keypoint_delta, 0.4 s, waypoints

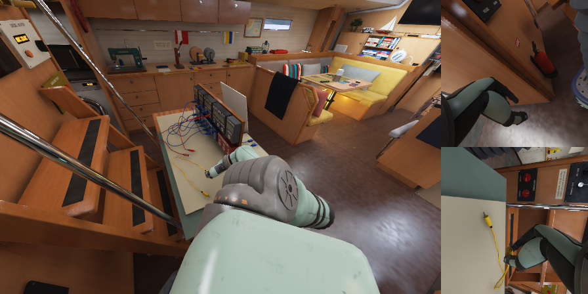R -31 547 438, -44 74 50, -75 1 -67, 2, tips 13 29 104, 13 49 106, 6 38 53. L -214 881 -372, 0 100 0, 89 0 -46, 13, tips 13 -21 105, 13 -57 105, 5 -37 62. Base. Head -72 40. Camera 1470, 3 66 75, 100 -4 0

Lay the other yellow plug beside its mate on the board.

R551523501448500441467500438t501512496i502488496m500500500 L500500500t500500500i500500500m500500500 B500500500
